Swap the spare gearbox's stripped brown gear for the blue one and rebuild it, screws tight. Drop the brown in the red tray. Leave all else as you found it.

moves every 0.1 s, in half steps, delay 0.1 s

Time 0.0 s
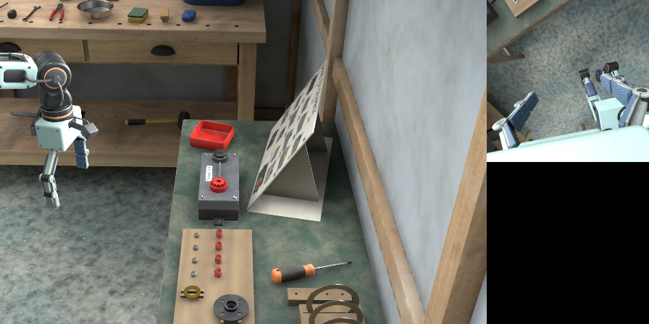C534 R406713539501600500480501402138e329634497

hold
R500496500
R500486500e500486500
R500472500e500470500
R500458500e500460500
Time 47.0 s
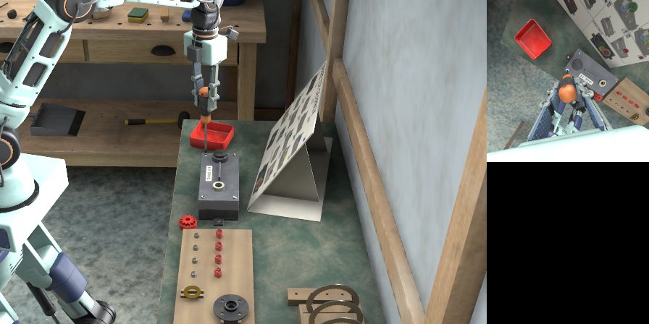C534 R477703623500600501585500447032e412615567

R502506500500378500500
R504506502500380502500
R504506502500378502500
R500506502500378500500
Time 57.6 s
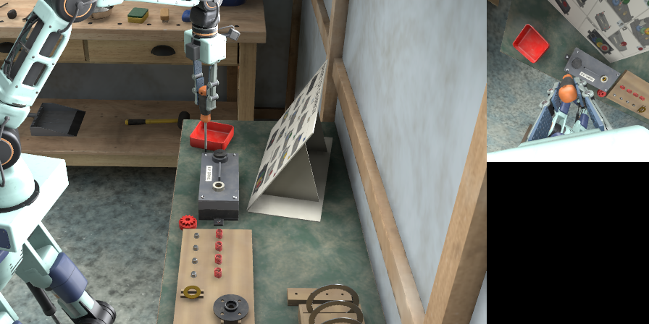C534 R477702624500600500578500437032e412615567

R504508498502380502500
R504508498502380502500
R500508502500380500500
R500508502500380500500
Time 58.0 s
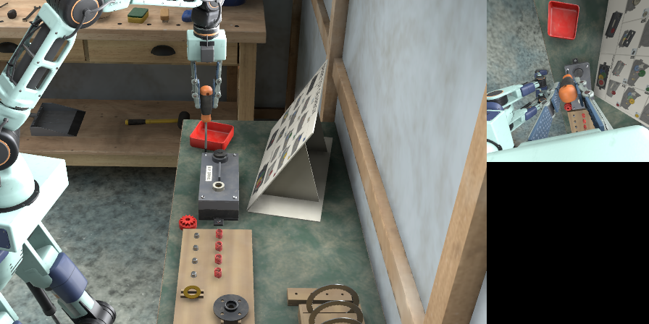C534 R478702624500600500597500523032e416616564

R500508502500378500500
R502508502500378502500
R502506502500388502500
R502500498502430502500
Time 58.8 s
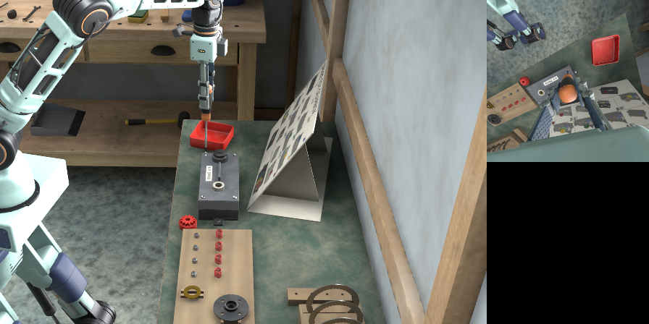C534 R478701624500600500527500596032e420618559

R500498500498612498500
R498498496500612498500
R496500496500612498500
R498500496500614500500
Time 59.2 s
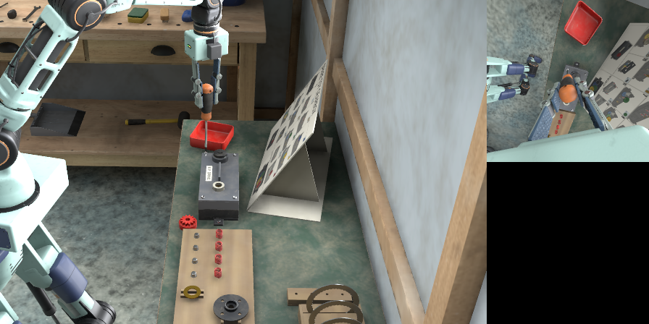C534 R478701624500600500590500544032e416616563

R500500502498614500500
R500500502498612500500
R498500498500614500500
R496498498500612498500
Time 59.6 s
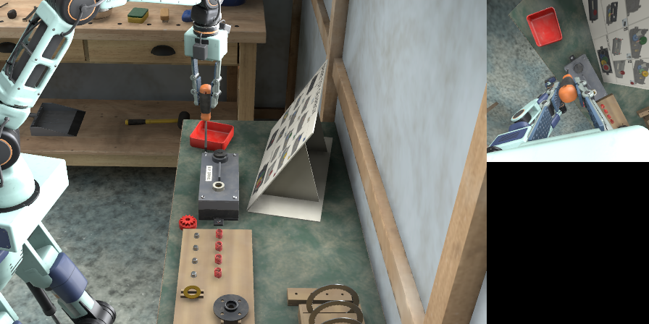C534 R478701624500600499592500461032e413615567

R496498500500612498500
R498500502500614500500
R498500500500614500500
R500498502498614500500
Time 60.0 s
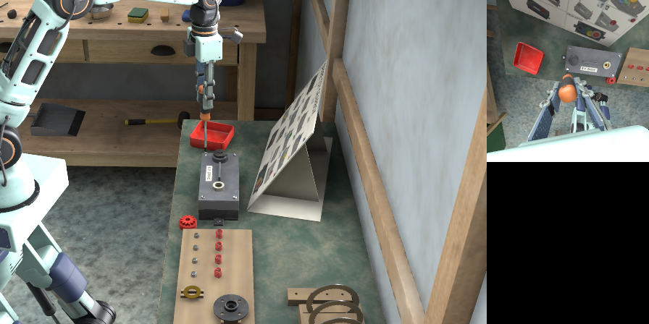C534 R477701624500600500531500405032e409614569

R500498504498612500500
R502500502500614500500
R498502502500614498500
R498500500500612498500
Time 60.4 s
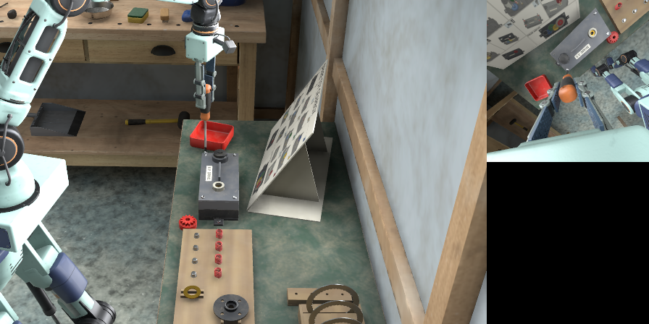C534 R477701624500600500448500415032e407614573

R500500504498614498500
R502500502500614500500
R502502500500606500500
R502500498500566500500
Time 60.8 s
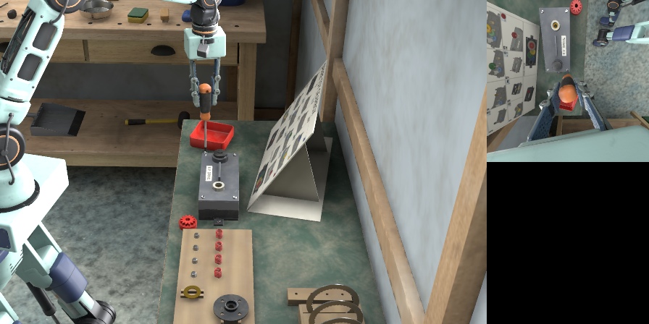C534 R477701625500600500401500483032e405614577

R500500500
hold
R500500500500500500500
R500500500
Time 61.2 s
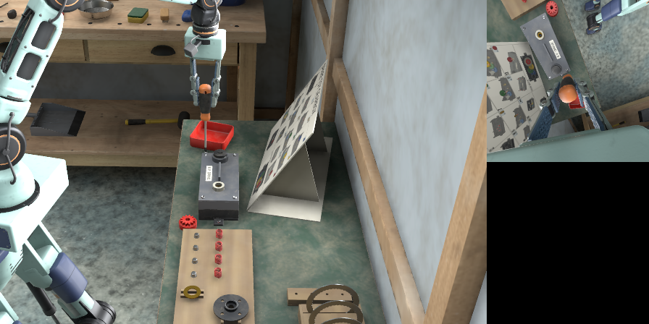C534 R477701625500600500401500512032e404614578

R500504500
R500510500500496500500
R500508500500476500500
R498506500500450500500
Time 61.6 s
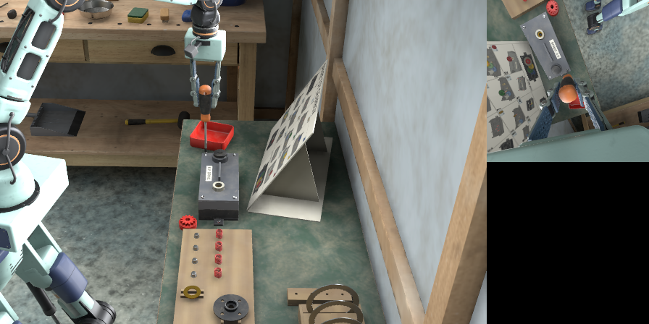C534 R477702625500600500400500509032e405614578

R498508500500418500500
R500508500500392502500
R500508498500382502500
R500508498500378502500
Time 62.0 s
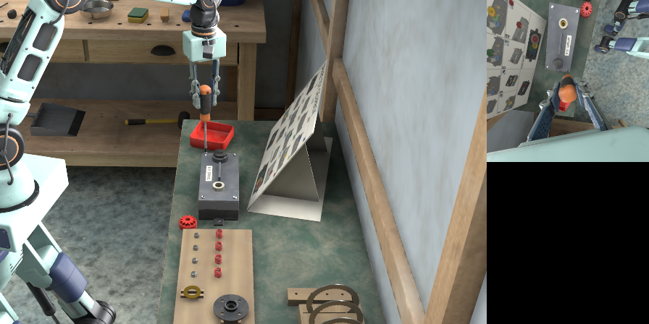C534 R477702625500600500415500447032e406614576

R502508496502378502500
R502508498500380502500
R502508498500378502500
R502508500500380502500
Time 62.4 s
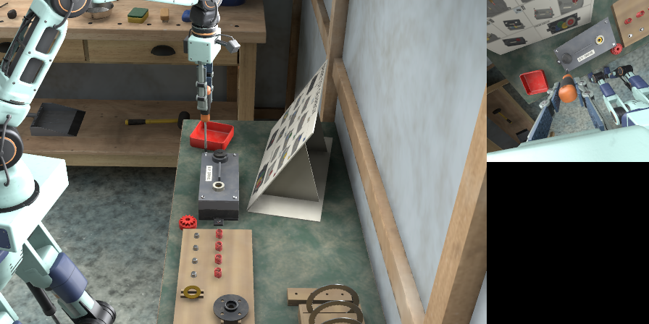C534 R477702624500600500489500401032e408614572

R502508500500380502500
R504508500500380502500
R504508496502380502500
R504508498502380502500
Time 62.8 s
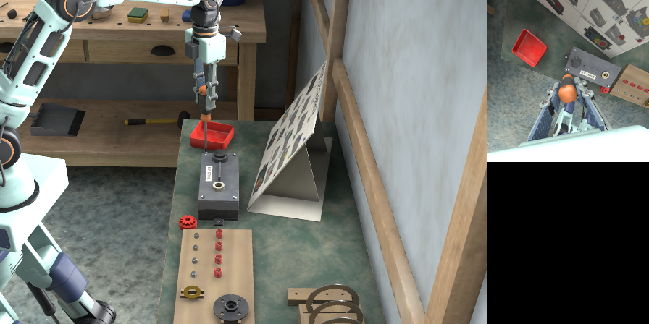C534 R477702624500600499571500429032e411615569

R500508498502378500500
R500508502500380500500
R504508502500380502500
R502508502500380502500
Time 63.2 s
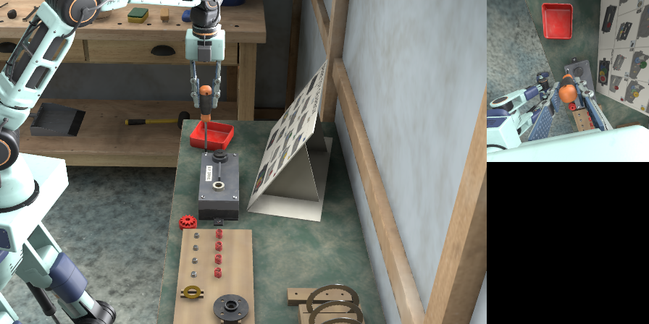C534 R478702624501600500599499511032e414616565

R502508500502378502500
R502508502502380502500
R502508504500380502500
R500508504500378502500
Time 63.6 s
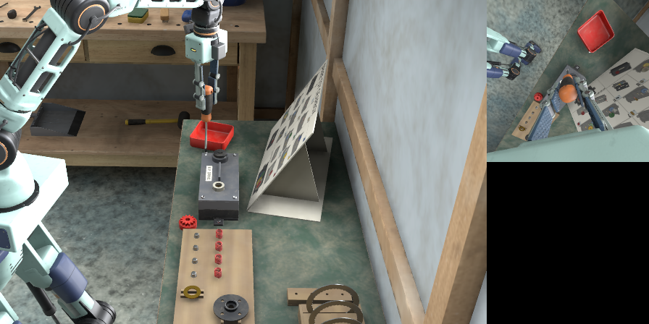C534 R478702624500600500553500585032e418618561

R500508502502380502500
R500508500502386502500
R500508500502428502500
hold
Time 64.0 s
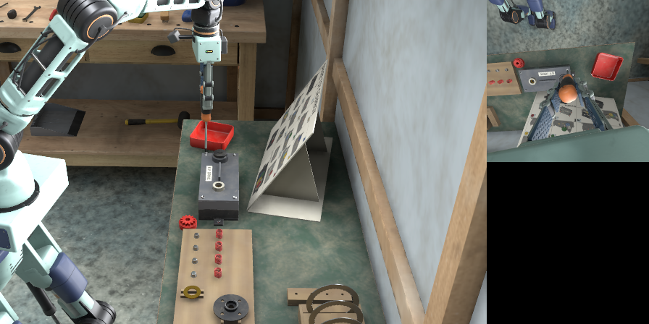C534 R478702625500600500473500596032e423620558

hold
hold
R500500500
R500490500500506500500
R502482500500546500500
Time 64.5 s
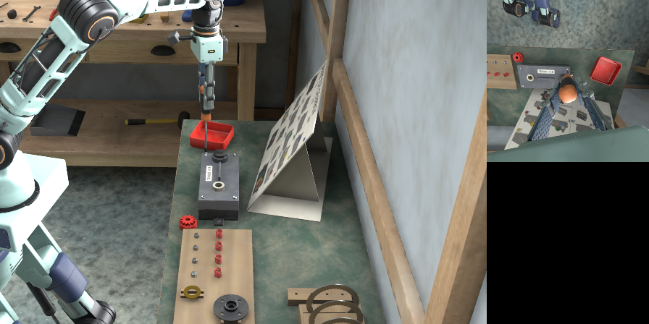C534 R478702625500600500469500595032e423621557

R500478498500590498500
R498478494500610498500
R501476490500612500500
R501474490500612500500
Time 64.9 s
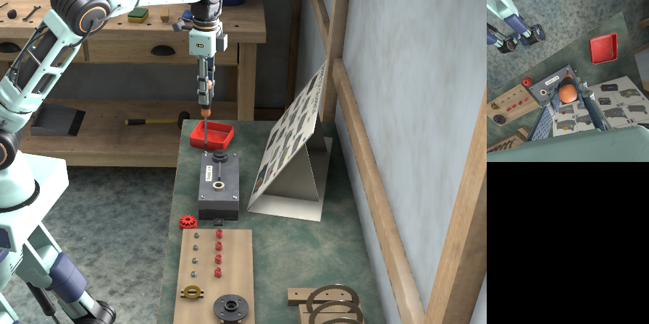C534 R478697624500600500534500594032e419618559

R500474490498612500500
R499476484498612500500
R501482480498612500500
R501490470498614500500
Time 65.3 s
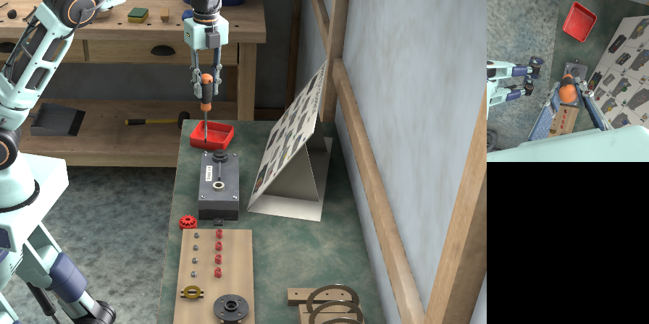C534 R478692621500600500593500537032e414615561

R498496462498614500500
R494498456500612498500
R494498456500612498500
R498498458498612500500
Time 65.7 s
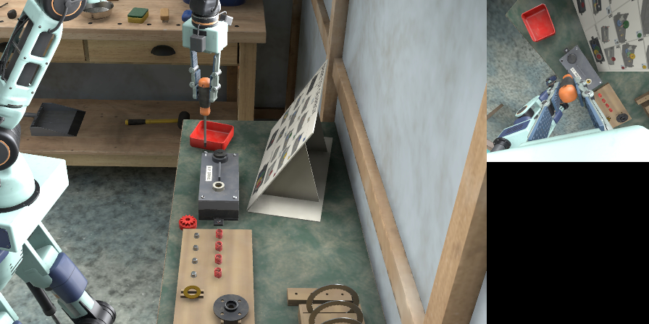C534 R477691612500600500589500454032e408611561

R502500456498612502500
R500500454498612500500
R496498454498614498500
R496498454500612498500
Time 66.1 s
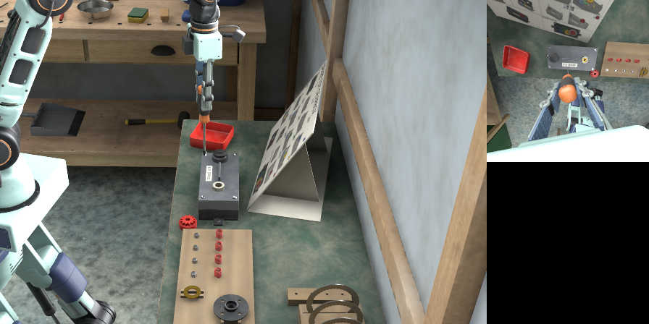C534 R478691603500600500524500403032e403609559

R502500452500612500500
R500500454500614500500
R500500456498614500500
R500500458498612500500
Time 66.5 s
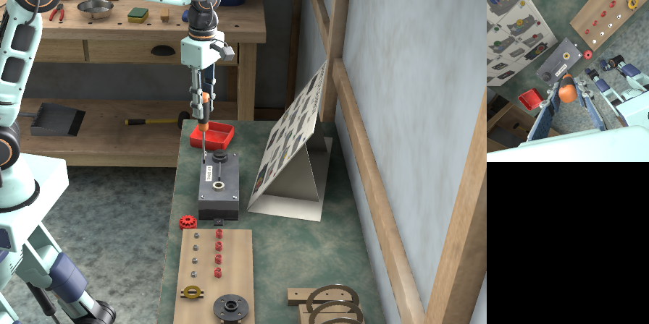C534 R478691593500600500442500418032e398606558

R502498458498614500500
R502500460498614500500
R502500462498614500500
R500500464500612498500
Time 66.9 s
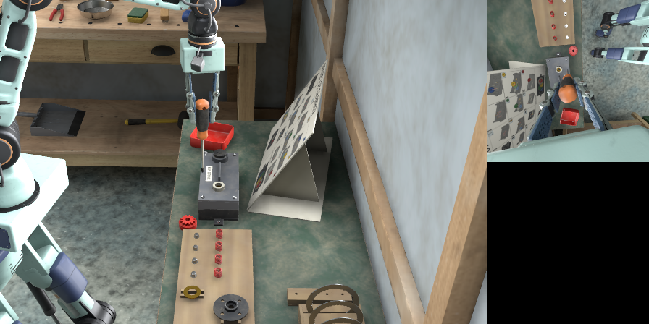C534 R478691584500600500401500489032e396605557

R500498466500614498500
R503498476498610500500
R501500484498604500500
R501500488498566500500
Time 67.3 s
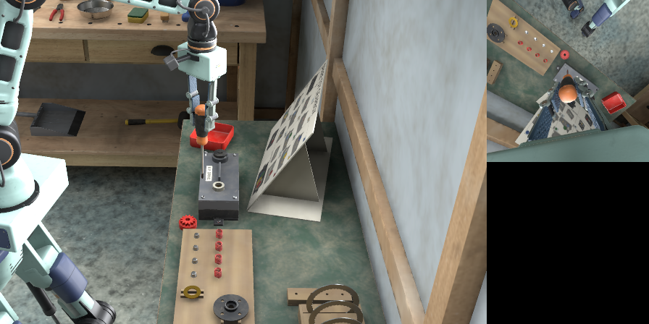C534 R479691577500600500426500567032e394605557

R501498486500524500500
hold
R500500498500500500500
hold
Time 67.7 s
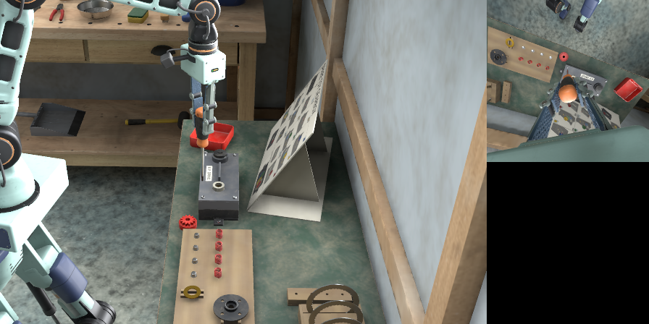C534 R479691575500600500441500581032e394605557

hold
hold
R502516500
R502532500
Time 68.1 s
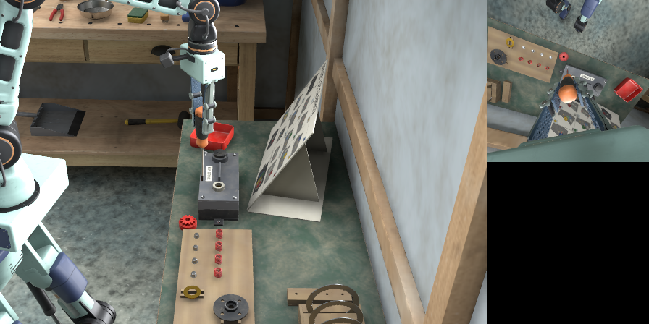C534 R479691575500600500441500580032e394605557

R500540500
R500538500
R500530500
R500522500
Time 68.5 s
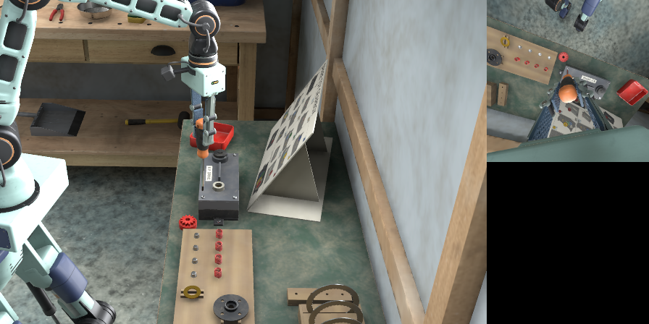C534 R479699575500600500441500580032e396606557

R500516500
R498512500
R500510500
R500508500
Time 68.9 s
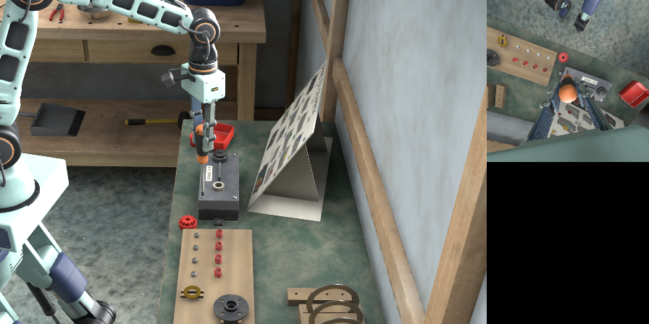C534 R479703575500600500441500580032e397606558

R500508500
R498510500500496500500
R498510502500476500500
R500510502500450502500
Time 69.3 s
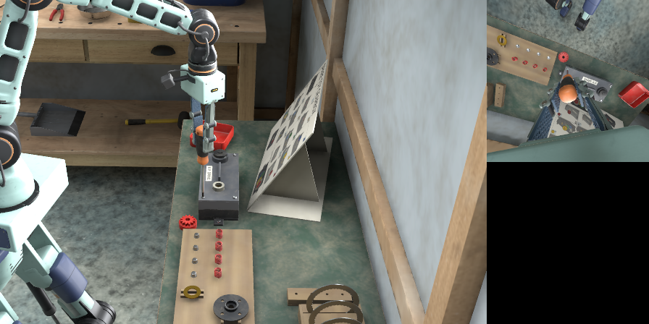C534 R479703576501600500438501578032e397606558

R500510498502418502500
R498510498502394502500
R496510498502382500500
R496510500500380500500
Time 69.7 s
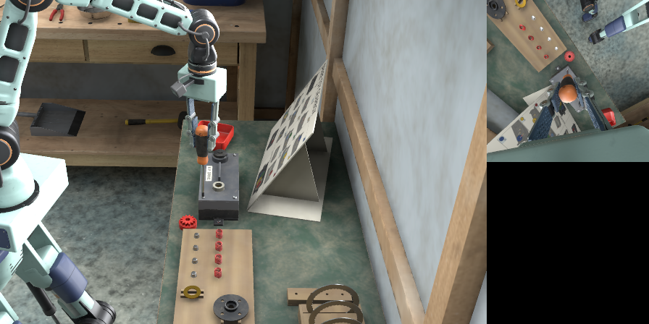C534 R479703575500600500403500525032e397606556

R500508500500378502500
R500508498500378502500
R500508496502380502500
R498508496502380500500
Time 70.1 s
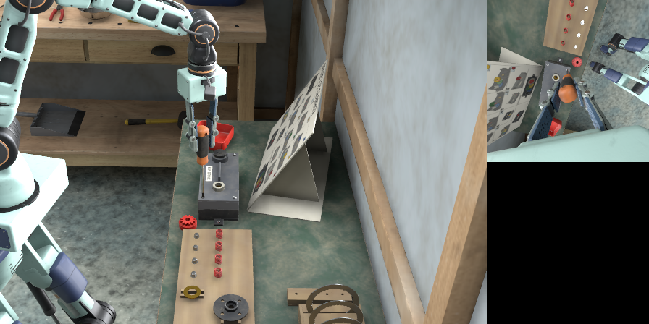C534 R478703575500600500421500439032e398606554

R498508498500380500500
R500508498500380500500
R502508498500382502500
R504508498500378502500
